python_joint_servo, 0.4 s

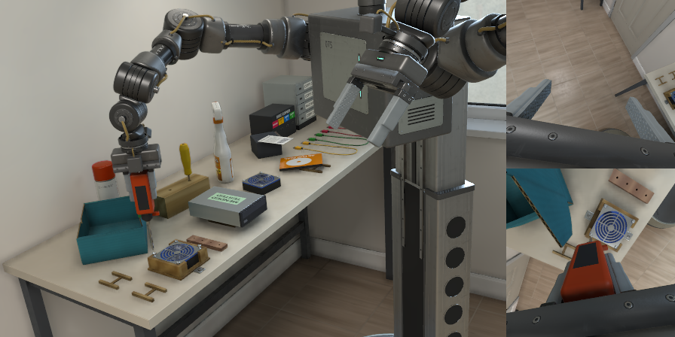R joints 103 5 -122 66 -68 24 78, 630 -131 992, 0 -2 -100, -96 28 -1, 42. L joints 32 119 1 143 -63 10 -32, 373 459 1256, 64 3 -76, 2 -100 -2, 110. Torso joints 786. Base. Camera 790 1183 1520, -30 -88 -35, -93 36 -10
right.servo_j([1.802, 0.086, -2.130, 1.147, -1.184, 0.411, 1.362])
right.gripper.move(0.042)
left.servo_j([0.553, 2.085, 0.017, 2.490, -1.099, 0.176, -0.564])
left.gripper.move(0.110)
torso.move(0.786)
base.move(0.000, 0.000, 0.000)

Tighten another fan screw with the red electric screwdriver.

right.servo_j([1.782, 0.087, -2.131, 1.145, -1.174, 0.394, 1.364])
right.gripper.move(0.032)
left.servo_j([0.555, 2.084, 0.016, 2.490, -1.100, 0.176, -0.564])
